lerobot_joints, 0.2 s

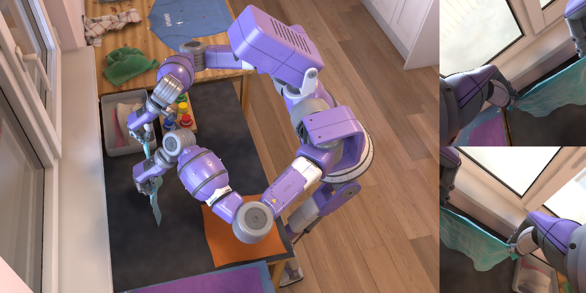R joints 101 31 -65 104 48 -96 63, 561 -72 278, 1 0 -100, 100 -2 1, 0, tips 13 38 125, 21 47 125, 4 48 125, -13 47 122. L joints 104 38 -69 106 54 -89 60, 562 108 276, 0 0 -100, -100 1 0, 0, tips 14 -38 126, 21 -49 125, 4 -47 125, -13 -47 122. Torso joints 454. Base. Camera 519 885 1392, -14 -61 -78, -97 23 -1
{"right_j1.pos": 100.7, "right_j2.pos": 30.7, "right_j3.pos": -64.8, "right_j4.pos": 104.4, "right_j5.pos": 48.3, "right_j6.pos": -95.7, "right_j7.pos": 62.9, "right_grip.pos": 0, "right_thumb_x.pos": 12.9, "right_thumb_y.pos": 38.3, "right_thumb_z.pos": 124.5, "right_index_x.pos": 21.4, "right_index_y.pos": 47.3, "right_index_z.pos": 124.7, "right_middle_x.pos": 4.2, "right_middle_y.pos": 47.8, "right_middle_z.pos": 125.4, "right_ring_x.pos": -12.6, "right_ring_y.pos": 47.3, "right_ring_z.pos": 122.0, "left_j1.pos": 104.3, "left_j2.pos": 38.4, "left_j3.pos": -69.4, "left_j4.pos": 105.7, "left_j5.pos": 54.2, "left_j6.pos": -88.7, "left_j7.pos": 60.3, "left_grip.pos": 0, "left_thumb_x.pos": 13.6, "left_thumb_y.pos": -38.3, "left_thumb_z.pos": 125.6, "left_index_x.pos": 21.3, "left_index_y.pos": -48.7, "left_index_z.pos": 125.1, "left_middle_x.pos": 3.8, "left_middle_y.pos": -47.4, "left_middle_z.pos": 125.3, "left_ring_x.pos": -12.8, "left_ring_y.pos": -47.2, "left_ring_z.pos": 121.5, "t1.pos": 453.8, "forward.pos": 0.0, "left.pos": 0.0, "turn_left.pos": 0.0}

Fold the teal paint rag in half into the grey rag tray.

{"right_j1.pos": 100.2, "right_j2.pos": 36.3, "right_j3.pos": -64.2, "right_j4.pos": 106.0, "right_j5.pos": 50.2, "right_j6.pos": -93.2, "right_j7.pos": 60.2, "right_grip.pos": 0, "right_thumb_x.pos": 20.9, "right_thumb_y.pos": 83.1, "right_thumb_z.pos": 97.6, "right_index_x.pos": 17.5, "right_index_y.pos": 22.9, "right_index_z.pos": 110.2, "right_middle_x.pos": 5.5, "right_middle_y.pos": 34.5, "right_middle_z.pos": 117.8, "right_ring_x.pos": -12.6, "right_ring_y.pos": 47.2, "right_ring_z.pos": 122.0, "left_j1.pos": 105.6, "left_j2.pos": 33.0, "left_j3.pos": -71.4, "left_j4.pos": 103.3, "left_j5.pos": 53.0, "left_j6.pos": -89.6, "left_j7.pos": 63.3, "left_grip.pos": 0, "left_thumb_x.pos": 21.6, "left_thumb_y.pos": -85.6, "left_thumb_z.pos": 96.8, "left_index_x.pos": 18.1, "left_index_y.pos": -22.5, "left_index_z.pos": 110.1, "left_middle_x.pos": 5.9, "left_middle_y.pos": -33.3, "left_middle_z.pos": 116.8, "left_ring_x.pos": -12.8, "left_ring_y.pos": -48.0, "left_ring_z.pos": 121.5, "t1.pos": 454.1, "forward.pos": 0.0, "left.pos": -0.2, "turn_left.pos": 0.0}
